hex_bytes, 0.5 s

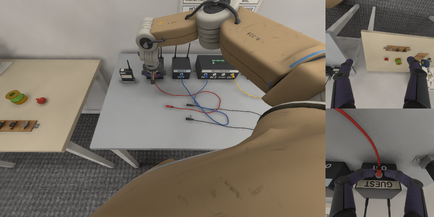R -45 490 528, 1 90 44, -100 1 1, 18, tips 0 -18 130, 0 17 130. L -557 327 64, -8 87 49, -99 0 -16, 126, tips 0 75 146, 0 -74 147. Base. Head -29 57. Camera 526, 0 84 54, 100 0 0

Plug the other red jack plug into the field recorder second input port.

8777CB63C7AA7FA74CDAA800800800800800800802804801800800800000800800800800800800800800800800800
